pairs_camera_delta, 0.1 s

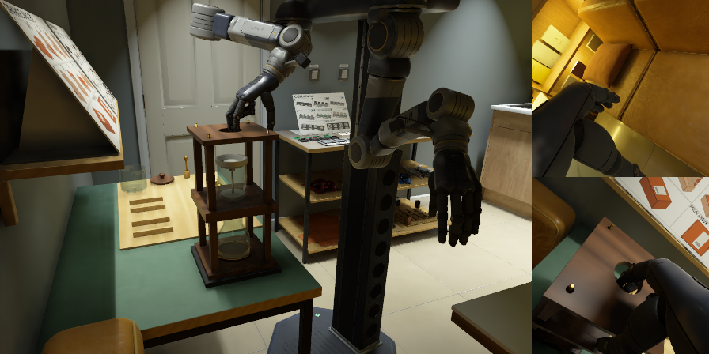R -32 -119 937, -3 95 32, -93 9 -35, 73, tips 15 2 124, 24 90 126, 7 91 126, -10 41 61, -21 40 56. L 331 89 719, 0 95 31, 21 -31 93, 96, tips 15 12 123, 21 -106 124, 4 -106 125, -13 -107 122, -28 -104 102. Base. Camera 547, 0 -95 -32

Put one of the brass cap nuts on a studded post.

R: position x=-1 y=-4 z=-2 grip=+1 thumb thumb_x=+0 thumb_y=+0 thumb_z=+0 index index_x=+0 index_y=+1 index_z=+0 middle middle_x=-1 middle_y=+0 middle_z=+0 ring ring_x=+0 ring_y=+0 ring_z=+2 little little_x=+0 little_y=+0 little_z=+2 | L: position x=+0 y=+0 z=+0 | base forward=+0 left=+0 turn_left=+0.0
